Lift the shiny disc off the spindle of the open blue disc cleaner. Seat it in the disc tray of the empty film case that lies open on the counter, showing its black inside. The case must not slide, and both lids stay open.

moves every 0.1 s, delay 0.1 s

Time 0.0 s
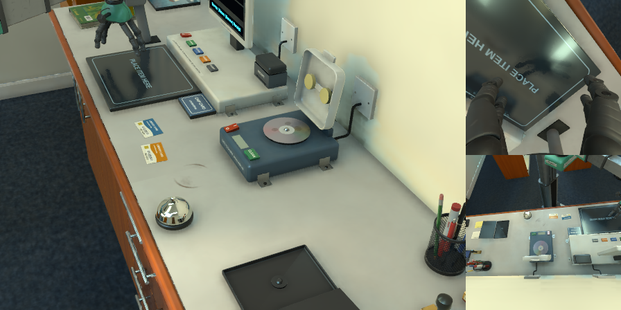C536 R408698667500600500407500538126t518426647i518574647m482574647r482426647e393637647

hold
R501500496501502499500
R504500489503504498500
R507499480505507497500
R510499473507510496500
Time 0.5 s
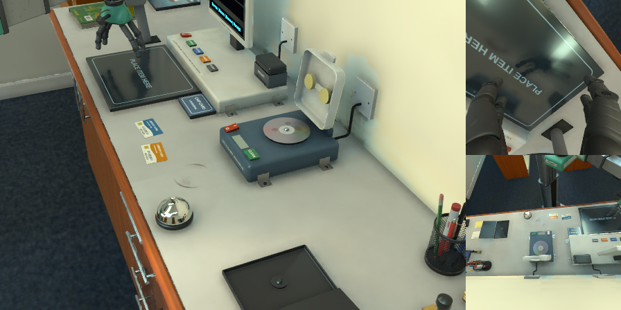C536 R410698663503600504410501544126t518426647i518574647m482574647r482426647e393637641

R513498466509513495500
R515496460511516494500
R518495455512519493500
R520493452514521494500
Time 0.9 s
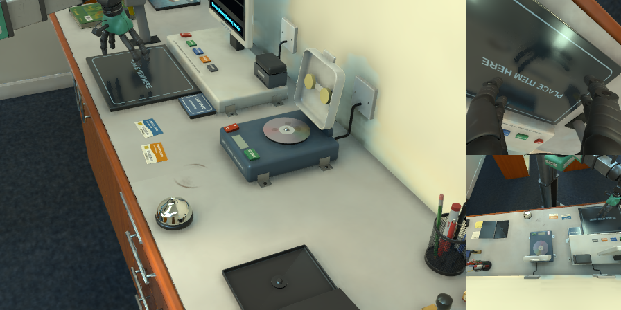C536 R417697646514597518423499564126t518426647i518574647m482574647r482426647e391637617

R522491451515522495500
R523490450515522496500
R523489451515522497500
R524488453516522498500
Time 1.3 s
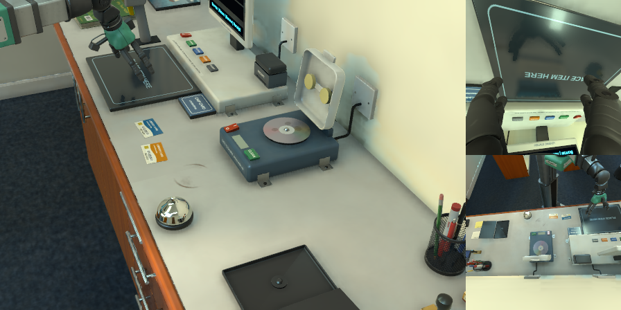C536 R427692624528590533449485584126t518426647i518574647m482574647r482426647e390637589

R525487454516522499500
R526487454516522500500
R527487454516523501500
R528488455516523502500
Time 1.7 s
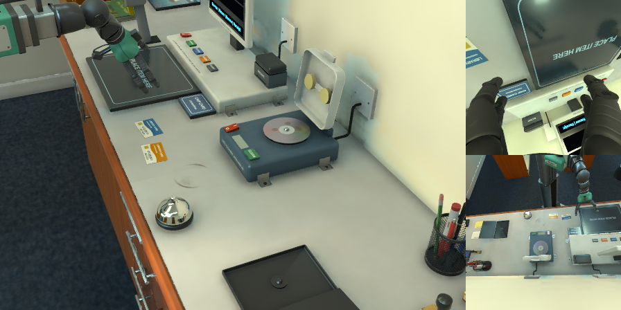C536 R439686604542580543479462590126t518426647i518574647m482574647r482426647e391637566

R529488457517523504500
R531489458517523505500
R532491459517523506500
R532492461517523507500
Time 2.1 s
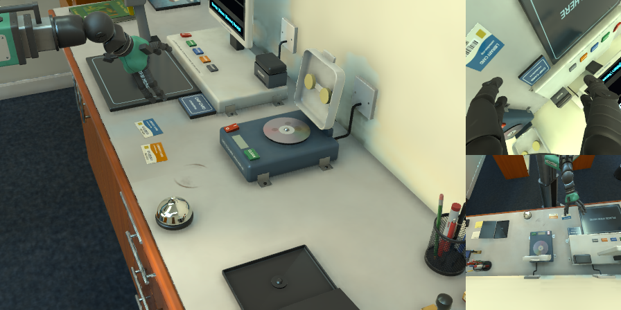C536 R453681585551572547514439578126t518426647i518574647m482574647r482426647e397637549

R532494464516523509500
R533497466515522510500
R534498468515522511500
R534499470515523511500
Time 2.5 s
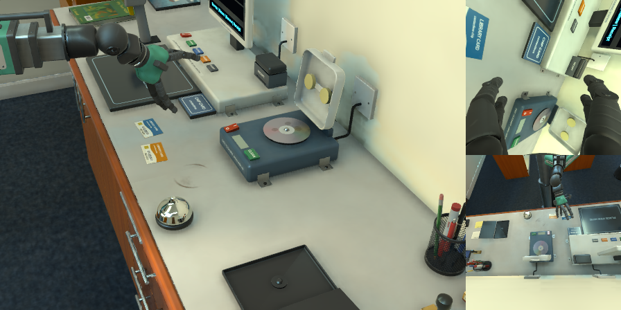C536 R468679569557569545547428551126t518426647i518574647m482574647r482426647e408637537

R533500473515523511500
R533500475515523511500
R534501477515523511500
R534502479515522512500
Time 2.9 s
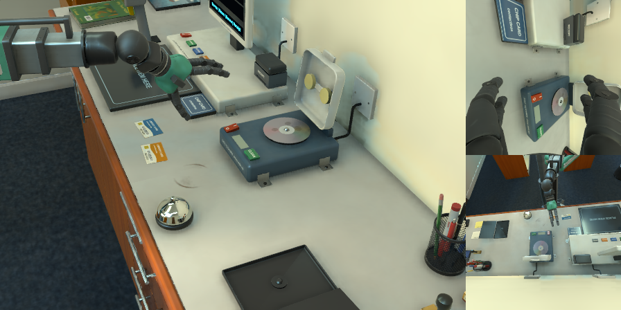C536 R483679558560569541571431512126t518426647i518574647m482574647r482426647e421637530

R534503482514523512500
R533504485514523512500
R533505487514523513500
R533506488513523513500
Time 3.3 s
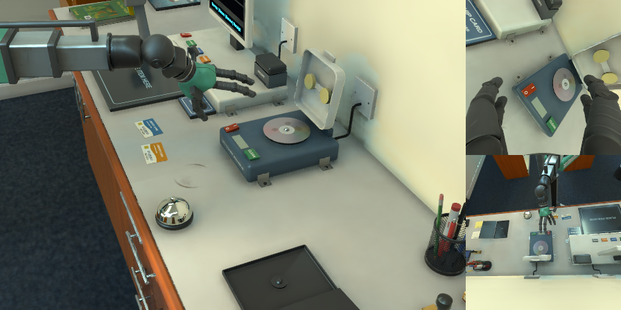C536 R498681550559572536580448471126t518426647i518574647m482574647r482426647e436637527

R533506491513523512500
R532505494513524512500
R532505496513524512500
R531505498513524511500
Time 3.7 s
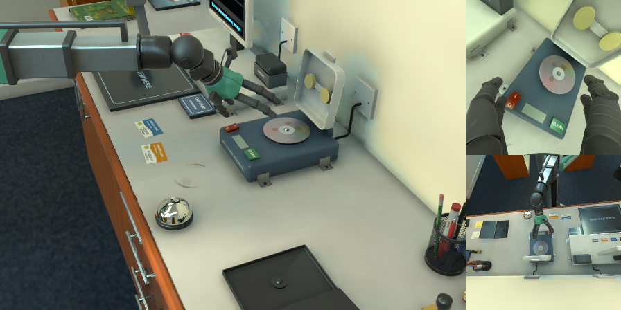C536 R512684547557576530571472435126t518426647i518574647m482574647r482426647e452637527

R529504500512523510500
R526503502512521508500
R522501503510518506500
R517501503508514504500
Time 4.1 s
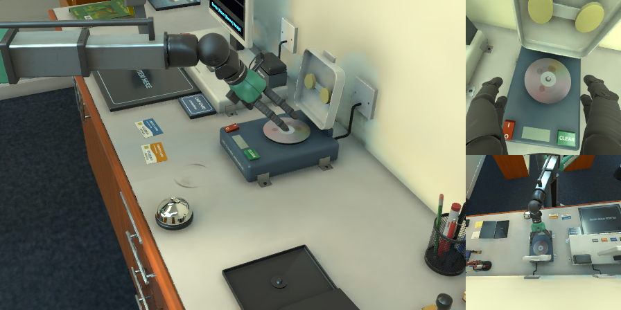C536 R524685547556579525549494413126t518426647i518574647m482574647r482426647e465637530

R511500502505510503500
R506500501503506501500
hold
R501500500501501500500
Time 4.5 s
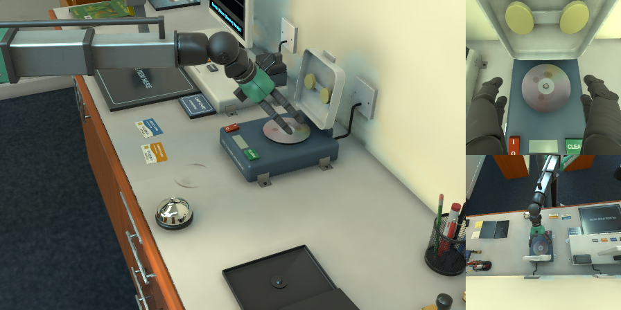C536 R527685548557579524539500408126t518426647i518574647m482574647r482426647e468637531

hold
R500500500
hold
hold
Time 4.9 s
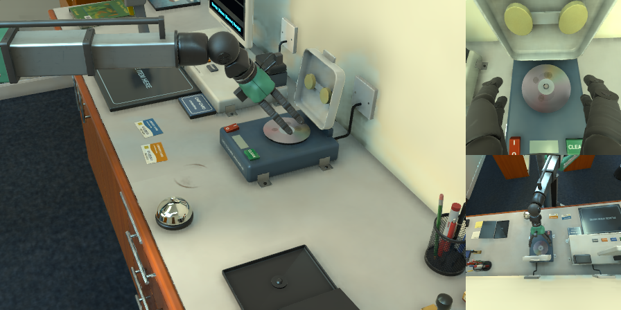C536 R527685548557579524539500408126t518426647i518574647m482574647r482426647e468637531

R502500501
R509500502
R516500504
R517500504
R514500503
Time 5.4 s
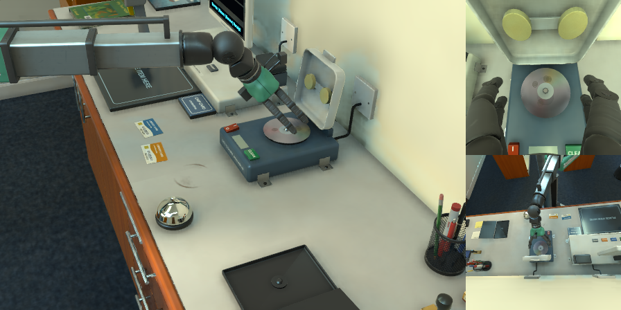C536 R532685549557579524539500408126t518426647i518574647m482574647r482426647e473637532

R508500502
R504500501
hold
hold
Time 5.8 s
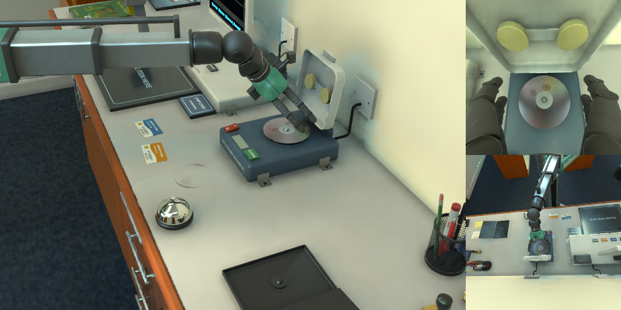C536 R535685549557579524539500408126t518426647i518574647m482574647r482426647e476637533

hold
R500503500
R500509500e500509500
R500517500e501516500
R500523500e501521500
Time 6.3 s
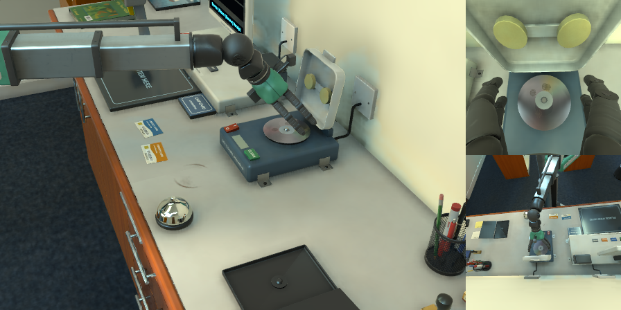C536 R535689549557579524539500408126t518426647i518574647m482574647r482426647e476641533

R500524500e501522500
R500519500e500519500
R500511500e500511500
R500503500e500503500
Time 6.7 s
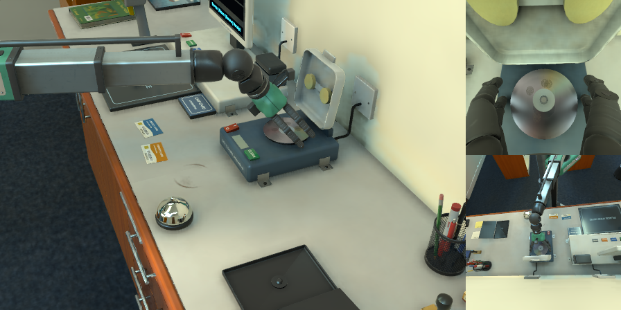C536 R535697549557578524539500408126t518426647i518574647m482574647r482426647e476649533

hold
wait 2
Rt500505500i500495500m500495500r500505500
Rt500510500i500491500m500490500r500510500
Rt500508502i500487503m500486504r500514504
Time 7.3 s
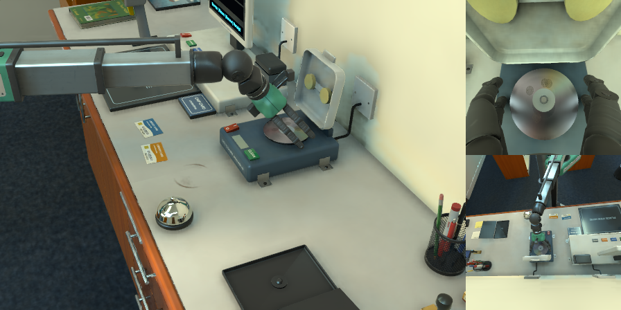C536 R535697549557579524539500408126t518429647i518571647m482574646r482427646e476649533

Rt500519504i500471505m500468506r500532506
Rt500530502i500455500m500450502r500549502
Rt500530501i500456498m500448500r500552500
Rt500520498i500470495m500450498r500550498
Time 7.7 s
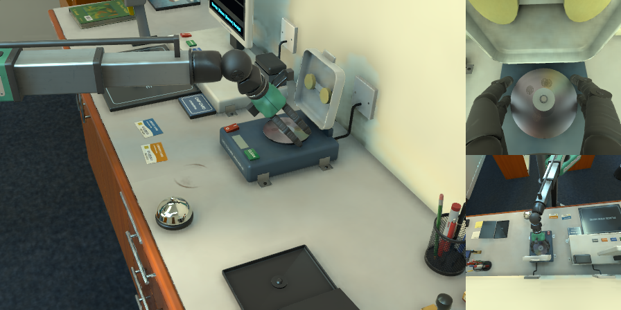C536 R535697549557578524539500408064t518455650i518535651m482565648r482435648e476649532

Rt500477496i500535497m500497498r500502498
Rr500503498
Rt500475497m500496498r500503498
Rm500495500r500504500
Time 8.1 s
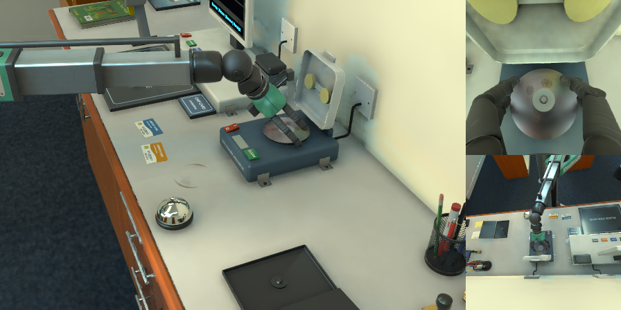C536 R535697549557579524539500408096t518442647i518553649m482566645r482434646e476649533

Rm500494501r500505501
Rm500493502r500506501
Rr500507501
Rm500492503r500507502
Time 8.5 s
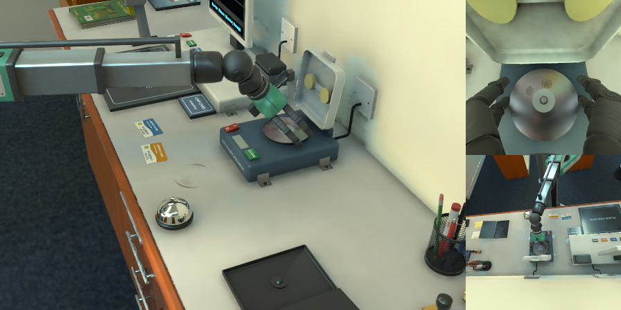C536 R535697549557579524539500408109t518437646i518563647m482566644r482434645e476649533

Rm500491503r500508502
Rm500490503r500509503
Rm500490503
Rm500489503r500510503
Rm500488503
Rr500511503
Rm500487503r500512503
R500498500e500496500
R500494500m500486503r500513503e500493500
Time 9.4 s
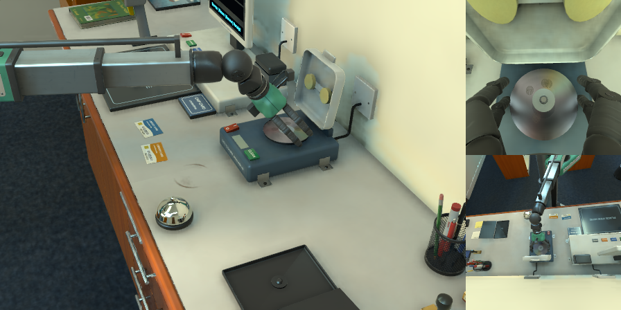C536 R535697549557579524539500408109t518437646i518563647m482566646r482434646e476648533

R500493500m500486503r500513503e500492500
R500496500m500485503r500514503e500496500
Rr500515503
Rm500485503
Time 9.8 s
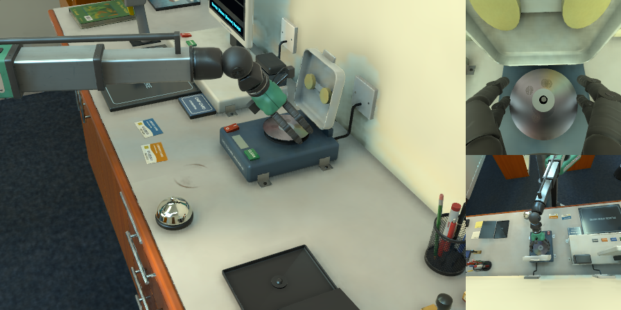C536 R535695549557579524539500408109t518437646i518563647m482565646r482434646e476647533

Rr500516503
Rm500484502r500517502
Rt500497500i500503500m500487503r500514503
hold
Ri500502500r500514503
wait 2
R495500498
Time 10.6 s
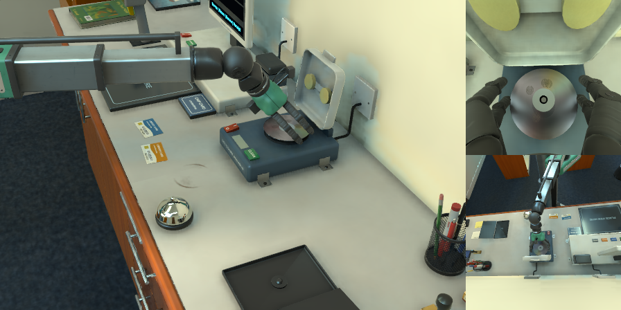C536 R535695549557579524539500408115t518434646i518565647m482565647r482434647e476647533

R490499495500501500500
R486497491501502498500
R483495486501504496500
R480491479502506494500
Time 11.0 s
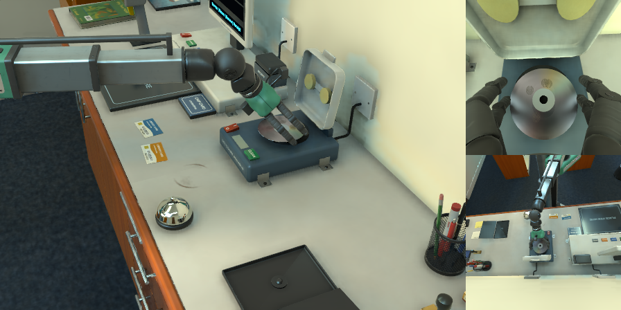C536 R530694545560577523536500407115t518434646i518565647m482565647r482434647e468647530

R479488472503508492500
R480491463502511494500
R482496456501513497500
R486499451500514499500
